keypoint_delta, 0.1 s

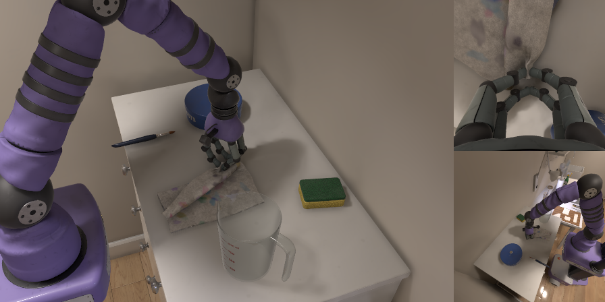R -8 774 807, 0 100 -1, -86 0 51, 1, tips 19 -10 144, 18 7 143, -18 5 143, -18 -5 142. Camera 790, 0 68 74, 100 0 0

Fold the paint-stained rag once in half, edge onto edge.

R504481494496501504505501501t500519490i500473485m500477486r500523486
